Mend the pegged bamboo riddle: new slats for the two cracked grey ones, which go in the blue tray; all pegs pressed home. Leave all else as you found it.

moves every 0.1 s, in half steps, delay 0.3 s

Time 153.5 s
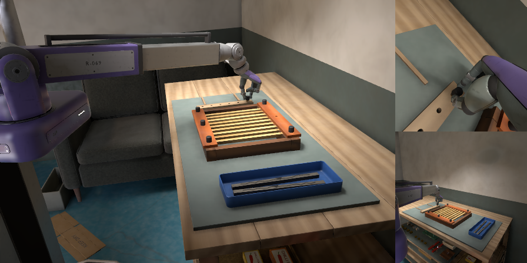C525 R548620590486599503592512537001t515534623i516563622m507537587r491531578l481532570e511564559

Ri504478493m500498496r500499496l502500496
Rt503522491i503477493m500498496r500499496l502500496
Rm500498496r500499496
Rm500499496r500499496l501499496
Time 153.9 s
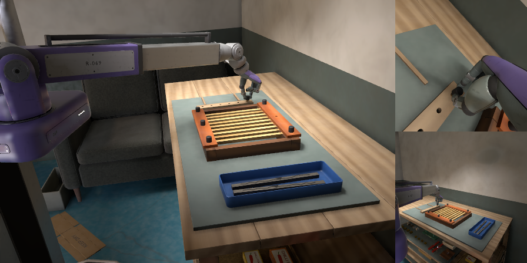C525 R548620590486599503592512537000t515535621i517562622m507535583r492531575l482531567e511564559

Ri503480493m500499496r500499496l500499496
R499494497m500499496r500499496
R501482498m500499496r500499496l500500497
R502468496t504524490m500499496r500500496
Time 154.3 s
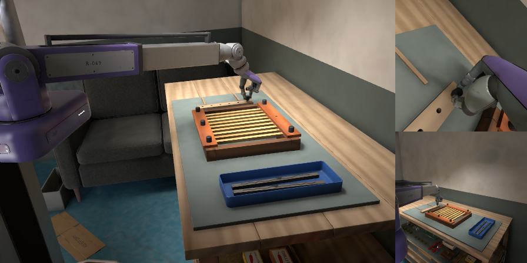C525 R548620590486599503592512537000t515534622i516560622m507533579r492529571l484531562e511564559

R503456497
R504448495m500500497r500500497l501501499
R505438489
R505432474499500497500
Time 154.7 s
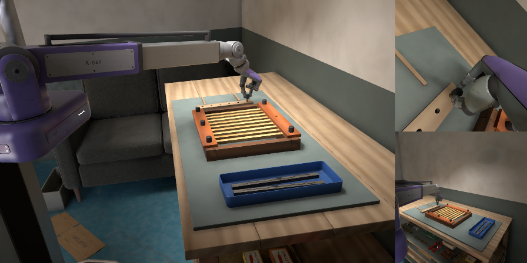C525 R548617590485599503592512537000t515534622i516560622m507532574r492528567l483530558e511561559

R510436446m500501498r500501497
R516448418498500495500
R521466400
R522482392498500495500
